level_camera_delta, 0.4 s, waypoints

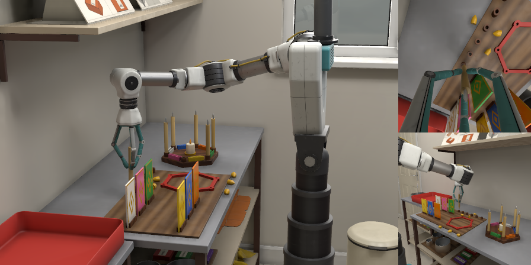R -239 672 2014, 0 100 0, 98 0 -20, 12, tips 0 -13 200, 11 6 200, -11 5 200. Base. Camera 793, 0 27 96, 100 1 0

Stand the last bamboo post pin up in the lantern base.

R571474641500500500488t500507498i493494497m507494497 B500500500
